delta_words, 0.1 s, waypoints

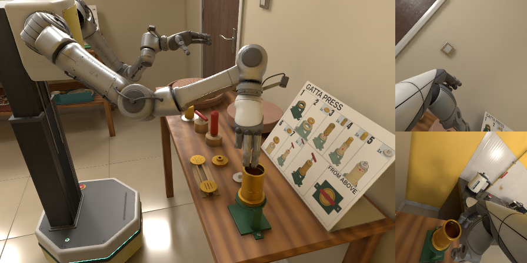R 134 435 601, 1 100 -1, -19 -1 -98, 58, tips 13 14 133, 26 89 135, 7 86 135, -11 45 63. L 1 317 1218, 68 14 -72, -73 28 -63, 104, tips 9 10 133, 25 -112 135, 6 -113 135, -11 -113 131. Base. Camera 646, 0 52 85, 100 0 0

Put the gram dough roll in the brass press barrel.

R left 21 up 2 away 69 tipnear 3 ccw 15 tipright 5 close 1t500501500i499498500m500501500r500499507 L right 1 down 1 away 1 tipaway 0 B500500500
